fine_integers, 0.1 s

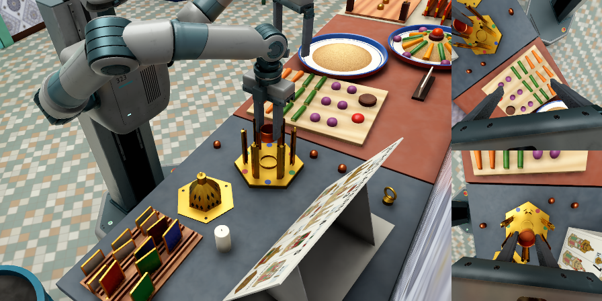R 593 72 129, 0 0 -100, 100 0 0, 44. L 481 340 241, 0 0 -100, -94 34 0, 128. Base. Camera 1076 -572 794, -53 52 -67, 75 66 -8
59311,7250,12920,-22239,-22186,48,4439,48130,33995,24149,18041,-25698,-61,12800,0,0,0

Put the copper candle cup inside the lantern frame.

59334,7267,6923,-22220,-22189,26,3440,48154,33988,24141,18040,-25699,-67,12800,-8,7,0
